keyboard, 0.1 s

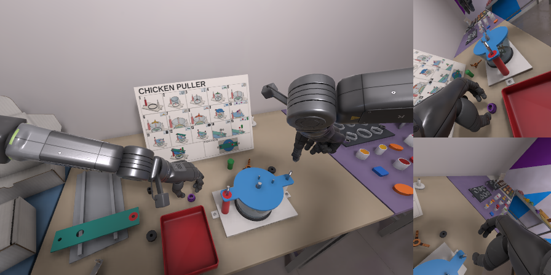R 258 337 322, 4 100 2, 86 -4 52, 42, tips 15 18 124, 24 75 125, 6 75 126, -10 40 66, -21 39 59. L -55 497 307, 4 100 3, -85 5 -52, 32, tips 15 -23 124, 23 -69 125, 6 -71 125, -10 -40 66, -21 -39 59. Base. Camera 547, 0 66 75, 100 0 0

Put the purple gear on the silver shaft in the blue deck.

R> d4 f2 w2 q9 L> f1 x2 thumb 0 4 2 index 0 -3 1 middle 0 -1 1 ring 0 0 2
